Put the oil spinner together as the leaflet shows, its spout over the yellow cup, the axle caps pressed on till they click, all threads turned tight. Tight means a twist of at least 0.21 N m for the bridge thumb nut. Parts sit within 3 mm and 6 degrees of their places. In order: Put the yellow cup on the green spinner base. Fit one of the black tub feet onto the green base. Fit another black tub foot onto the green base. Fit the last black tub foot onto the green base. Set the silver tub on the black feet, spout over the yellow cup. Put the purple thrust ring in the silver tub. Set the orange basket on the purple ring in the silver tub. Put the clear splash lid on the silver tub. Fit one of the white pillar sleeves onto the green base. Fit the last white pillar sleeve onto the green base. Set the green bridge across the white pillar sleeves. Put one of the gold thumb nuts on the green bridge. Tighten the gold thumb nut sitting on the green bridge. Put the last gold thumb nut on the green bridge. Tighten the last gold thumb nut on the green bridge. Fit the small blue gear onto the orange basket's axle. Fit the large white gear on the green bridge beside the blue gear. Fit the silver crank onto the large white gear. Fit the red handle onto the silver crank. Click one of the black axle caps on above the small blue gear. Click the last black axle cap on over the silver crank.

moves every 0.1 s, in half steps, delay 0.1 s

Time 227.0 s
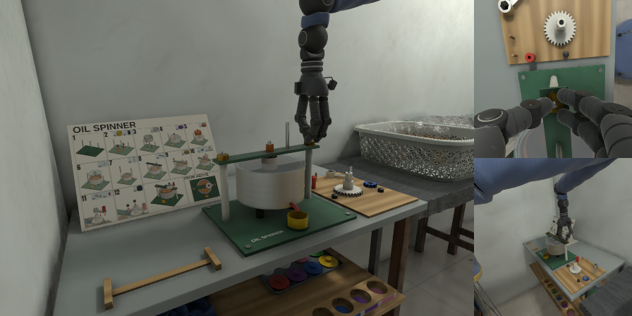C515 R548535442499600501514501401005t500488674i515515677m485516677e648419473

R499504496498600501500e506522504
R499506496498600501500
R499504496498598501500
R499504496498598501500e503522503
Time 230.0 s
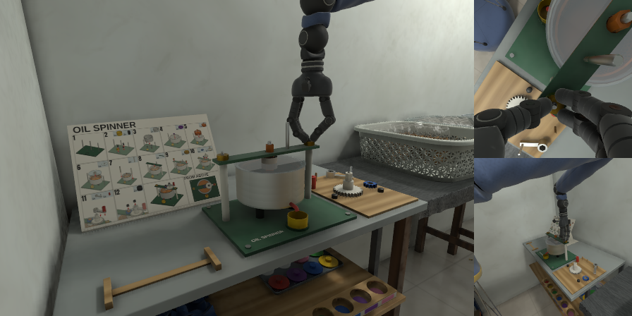C515 R548535442498600500414499550008t500486673i515516677m485518677e648415472

R503502497t500484504i500507501m500505501
Rt500493502i500502500
Rt500501500
R498496494
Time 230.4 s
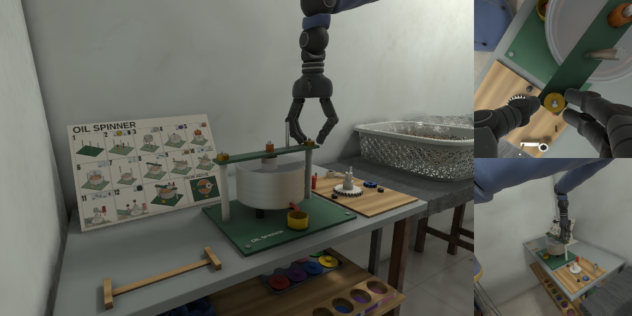C515 R549536442498600500414499551032t500470677i515525678m485525678e648415473

R498496494
R499496496
Rt500501500
hold
hold
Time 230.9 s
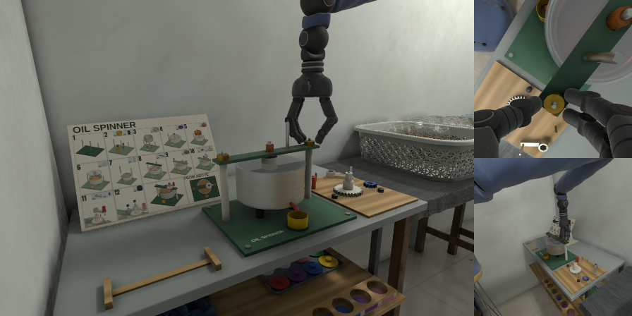C515 R549536442498600500414499551029t500474677i515525678m485525678e647415472

R499478496
R499462496
R501468496
hold
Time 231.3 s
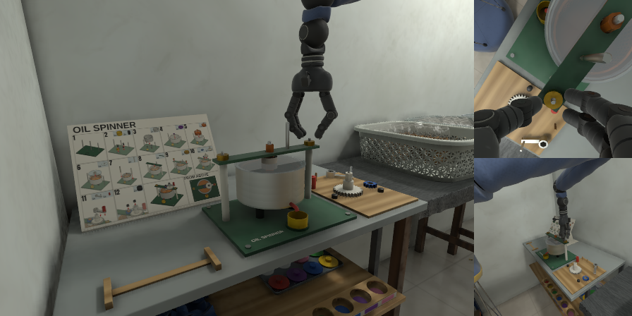C515 R548531441498600500414498551028t500474677i515525678m485525678e648413472

hold
hold
R499498498
hold
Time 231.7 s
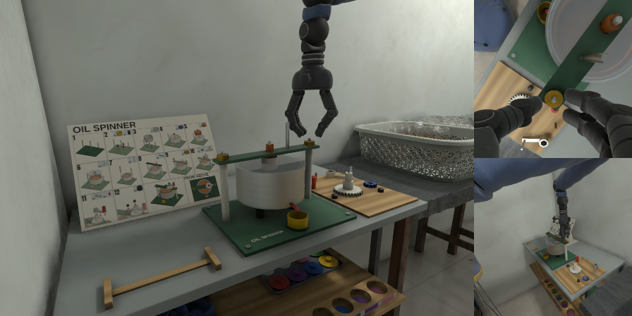C515 R548531441498600500414499551028t500474677i515525678m485525678e648413472

R502498499
hold
hold
R499498498
hold
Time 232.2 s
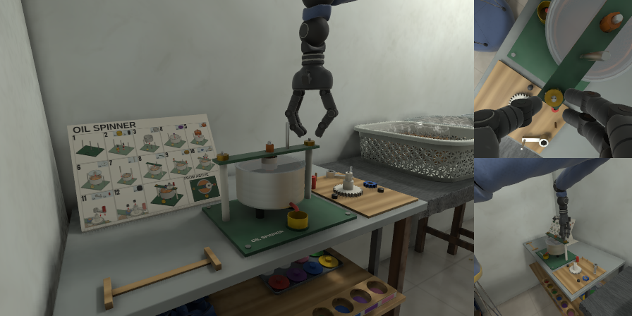C515 R549531442498600500414499551028t500474677i515525678m485525678e648413472

hold
Rt500491503i500509503m500509503
Rt500474506i500529506m500530506
Rt500447503i500552503m500546503
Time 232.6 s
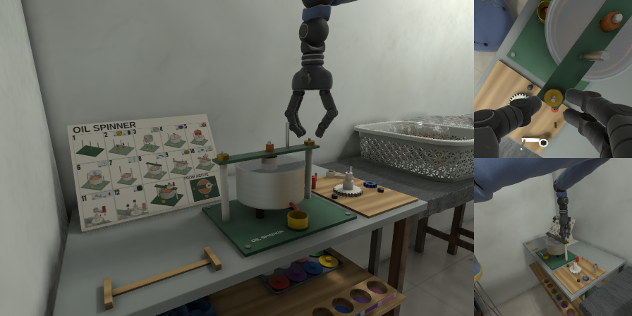C515 R549531442498600500414499551037t500470678i515529680m485529680e648413472

Rt500447498i500554498m500555497
Rt500462495i500536495m500540494
Rt500481495i500520495
hold
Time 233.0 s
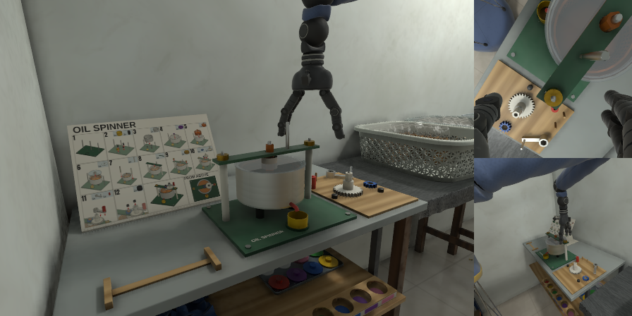C515 R549531442498600500414499551149t500414679i515584680m485586680e648413472

Rt500496498
R501492497e501490497
R504472499e505456490
R511450501500498500500t500504500i500496500m500496500e513446487
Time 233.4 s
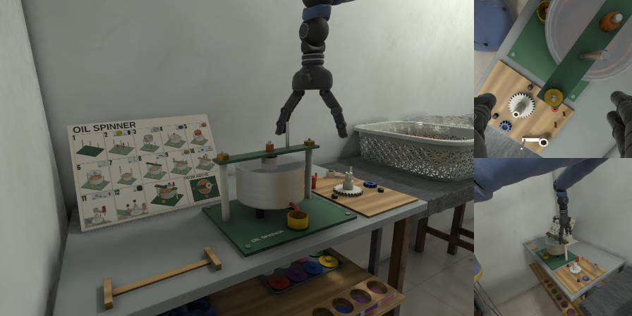C515 R549530442498600500414499551152t500409677i515590678m485590678e648412472

R522452503500482500500t500513500i500488500m500488500e530462494
R534472508500462500500
R532490508499444498500t500510499i500490499m500489499
R528502510501434497500t500507499i500490499m500489499e521496501
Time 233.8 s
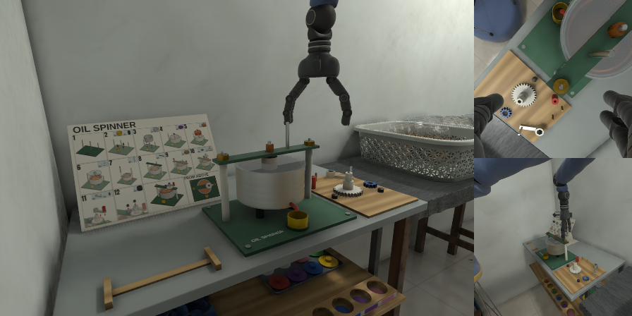C515 R554523444498600500406498533135t500421677i515579679m485578678e654403470

R528510510502430499500t500506500i500489500m500489500e526496502
R535512510500430500500t500506500i500489500m500488500e533502504
R541514510500430500500t500506500i500488500m500487500e535508505
R544514511502430499500t500507500i500489500m500488500e535510505
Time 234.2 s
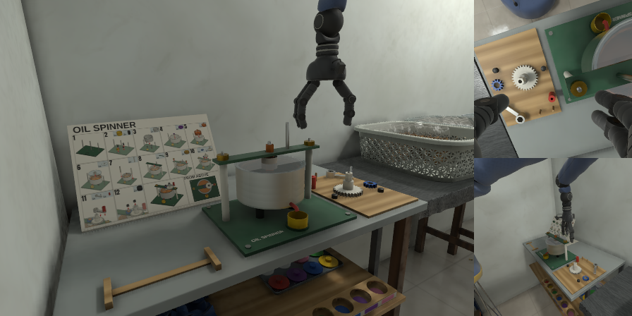C515 R561525446499600500402499482115t500428676i515566678m485565678e660402471

R544516513502430499500t500508500i500488500m500488500e537506505
R542516513500430500500t500509500i500488500m500488500e541504503
R542516512500430500500t500509500i500488498m500488495
R542516512502430499500t500509500i500488493m500488490
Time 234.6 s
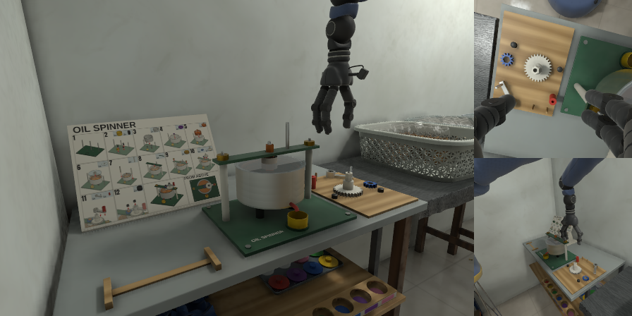C515 R570529450499600500424499435091t500438676i515552678m485550678e668403471

R542516512502430499500t500509500i500488487m500487483
R542516512502430499500t500509500i500487484m500488486
R542516512500430500500t500512494i500490489m500496493e549532507
R542516513500428500500t500512489i500497494m500497497e551536507
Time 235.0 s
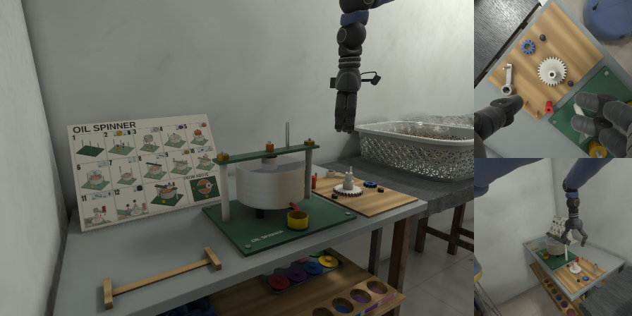C515 R579534453499600501467500406063t500449676i515535663m485533661e677405472

R542516513502428499500t500512485i500498498
R539516510502430499500t500512487m500498499
R534516508502430499500t500508498i500496499m500497499
R532518506502430499500t500496505i500499500m500499500
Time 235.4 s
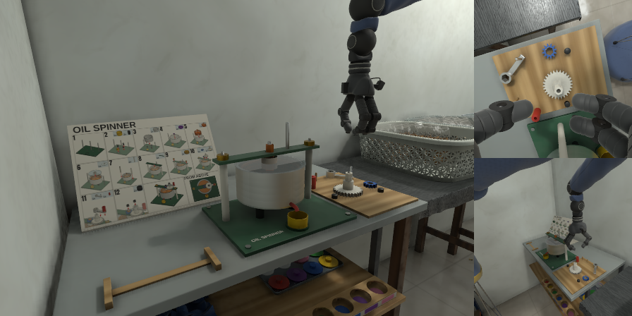C515 R589538456499600501526501403043t500466660i515531660m485531660e688411473

R530516507502430499500t500498500e532532502
R528516508500430500500t500501496m500500501e532534502
R525516506500430500500t500505494
R523518505502430499500i500497499m500497499
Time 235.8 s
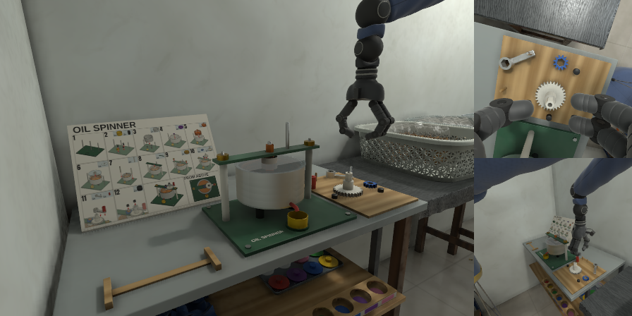C515 R594542458499600500566501425043t500465660i515531660m485531660e693415473

R523522505502430499500t500501499i500500501m500500501
R525528506502436499500t500501500m500501500
R532546508500462500500i500501501e534552501
R537566511i500501500m500501500e539560502
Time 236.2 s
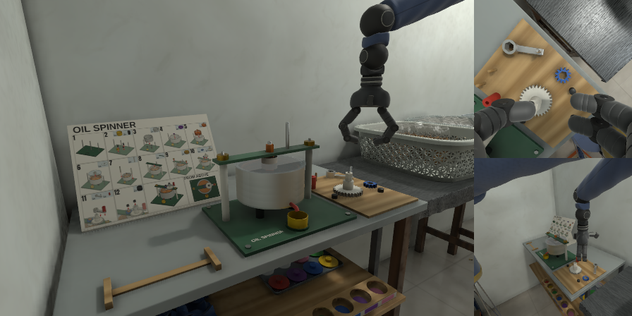C515 R600550460499600501594501465041t500468659i515530661m485531660e699422473

R537582509e526554502
R525590506503500501500e508544504
R513584502e497546505
R504564499e501550504
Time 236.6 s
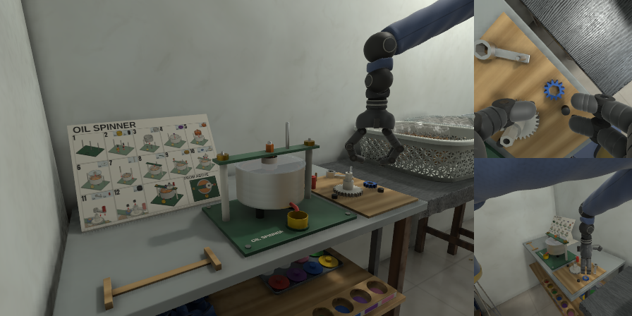C515 R606567463499600501594501466041t500468659i515531660m485531660e702430473

R501536497e509540501
R503512497
R501500497
R501498497500500500500
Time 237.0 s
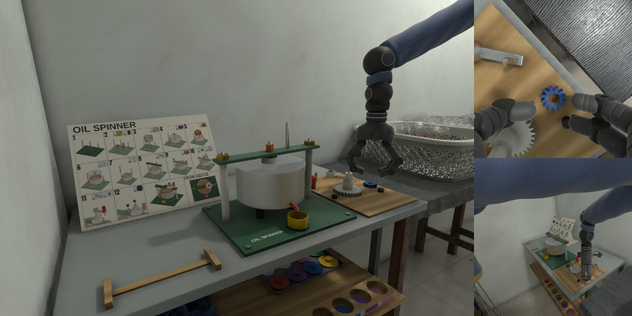C515 R606574463499600501594501466041t500468659i515531660m485531660e701437474

hold
hold
R499508498e500518500
R499528496e503536501
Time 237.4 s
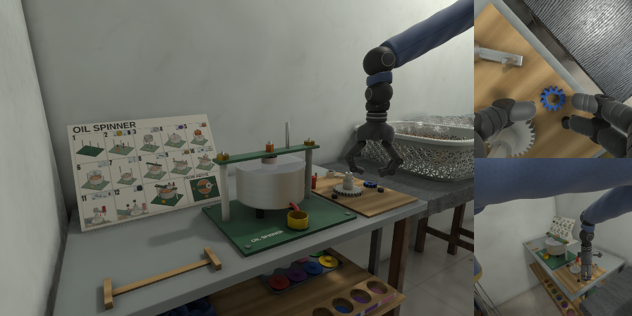C515 R606574463499600501594501466041t500468659i515531660m485531660e701437474

R499540496e499542503
R499542498t500501500i500499500m500499500e495532504
R499532498t500510500i500490500m500491500e495518504
R499514498t500512500i500488500m500488500
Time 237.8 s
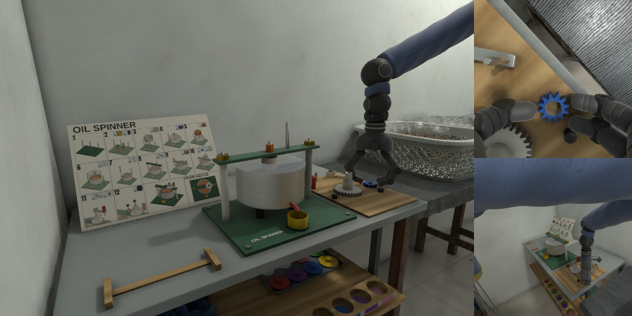C515 R606583463499600501594501466040t500468659i515531660m485531660e700443475

R501502497t500501500i500499500m500499500
Rt500499498i500500498m500500499
Rt500502497i500498497m500499498
Rt500505497m500497498
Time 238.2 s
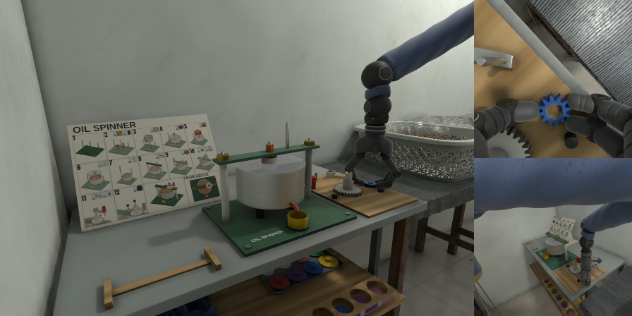C515 R606584463499600501594501466032t500472658i515526660m485527660e700444475

hold
Rt500506499i500495499m500496499
hold
R499496496
R499492496t500505498m500495499
R499474498
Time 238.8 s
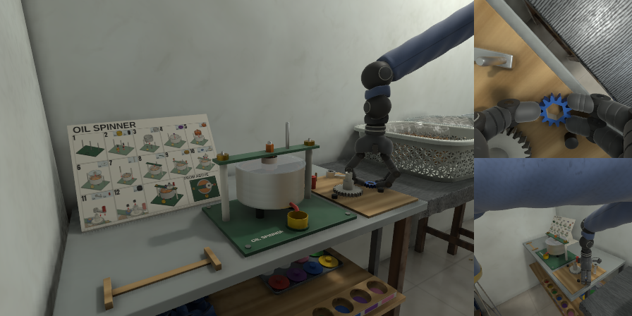C515 R606584463499600501594501466030t500473658i515526660m485526660e700444475

R499448498
R494422494
R486402490e509460497
R470392487
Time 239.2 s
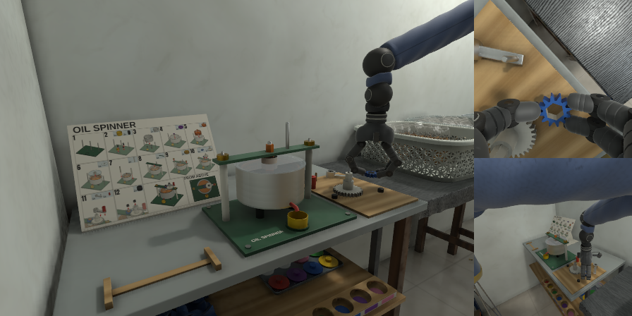C515 R605572462498600501594502466030t500473658i515526660m485526660e703441474

R456394481
R443406473499508498500
R431414468499522498500
R419426466499530498500e421462509
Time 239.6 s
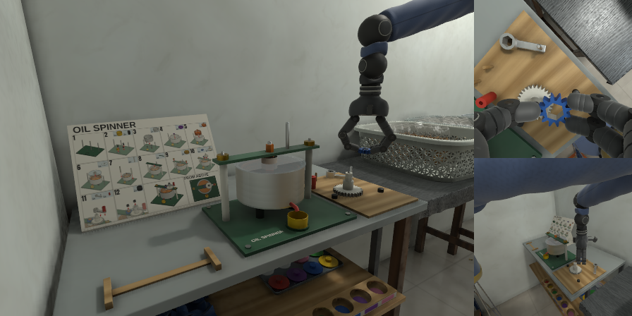C515 R595551458498600501592502462030t500473658i515526660m485526660e699432474

R412436462499530498500e407440505
R409442460500526500500e398432498
R408442459500524500500e401448495
R408444459500524500500e404446490
